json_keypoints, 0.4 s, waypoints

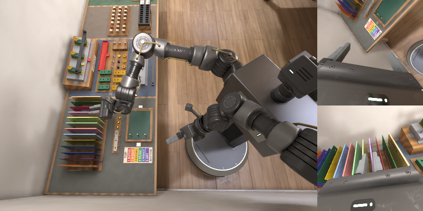R 714 -483 153, 79 -50 -34, -54 -84 0, 17. L 431 -96 285, 59 -19 -78, -79 1 -61, 110. Base. Camera 575 22 1063, -18 -34 -92, -85 53 -3
{"right": {"points": [618.5, -422.1, 194.5, 723.6, -466.8, 153.2, 703.6, -498.3, 153.2]}, "left": {"points": [360.2, -73.2, 379.0, 379.8, -95.3, 245.8, 483.1, -96.7, 324.7]}, "base": [0.0, 0.0, 0.000]}

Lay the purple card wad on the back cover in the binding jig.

{"right": {"points": [617.4, -423.0, 126.2, 722.5, -467.7, 84.9, 702.6, -499.1, 84.9]}, "left": {"points": [360.3, -73.1, 379.0, 379.9, -95.2, 245.7, 483.2, -96.6, 324.6]}}
